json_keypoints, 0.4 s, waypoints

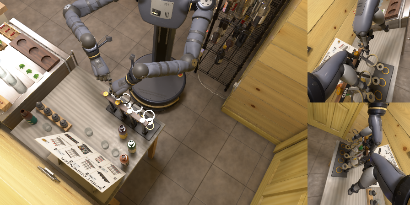R 553 -186 286, 0 0 -100, 69 73 0, 71, tips 15 -12 123, 17 104 124, 6 43 74, -10 40 66, -21 39 60. L 617 -82 287, 0 0 -100, -48 88 0, 71, tips 15 12 123, 14 -105 124, 6 -44 74, -10 -40 66, -21 -39 60. Base. Camera 1161 193 1463, -41 -7 -91, -26 96 4
{"right": {"points": [552.6, -185.3, 406.1, 521.9, -218.7, 286.1, 584.4, -152.6, 286.2], "thumb": [15.3, -12.2, 123.0], "index": [16.5, 103.9, 124.5], "middle": [5.9, 43.5, 74.4], "ring": [-9.6, 40.3, 66.1], "little": [-21.1, 38.8, 59.9]}, "left": {"points": [617.6, -82.4, 406.8, 595.5, -41.9, 286.9, 639.3, -122.2, 286.6], "thumb": [15.1, 12.2, 123.0], "index": [13.5, -104.8, 123.8], "middle": [6.3, -43.7, 74.2], "ring": [-10.0, -40.0, 66.3], "little": [-21.0, -38.7, 60.0]}, "base": [0.0, 0.0, 0.000]}

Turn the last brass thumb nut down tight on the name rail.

{"right": {"points": [599.5, -211.0, 405.4, 568.3, -244.4, 285.3, 631.2, -177.6, 285.4], "thumb": [15.3, -12.4, 123.3], "index": [15.7, 105.4, 123.8], "middle": [5.8, 43.7, 73.8], "ring": [-9.7, 40.3, 66.2], "little": [-21.6, 38.9, 59.3]}, "left": {"points": [571.7, -60.1, 405.1, 549.1, -19.0, 285.2, 593.9, -100.7, 285.0], "thumb": [15.0, 12.0, 123.1], "index": [15.4, -106.8, 123.4], "middle": [6.3, -43.8, 75.0], "ring": [-10.1, -40.0, 66.2], "little": [-21.0, -38.5, 60.3]}, "base": [0.1, 0.0, -0.001]}
